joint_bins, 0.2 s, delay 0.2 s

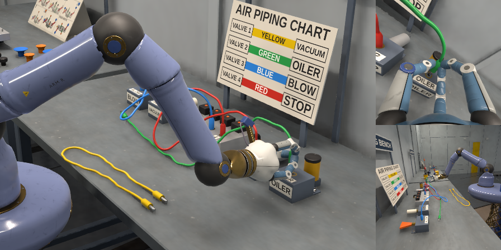R joints 14 52 4 101 130 57 -76, 732 36 100, 85 50 -20, 52 -85 8, 8, tips 0 -14 146, 10 7 144, -1 9 143. Torso joints 530. Base. Camera 273 -1147 714, 17 90 -40, 98 -18 1

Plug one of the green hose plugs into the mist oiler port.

130 130 130 127 130 130 133 23 128 128 128 128 128 128 128 128 128 128 128 128 128
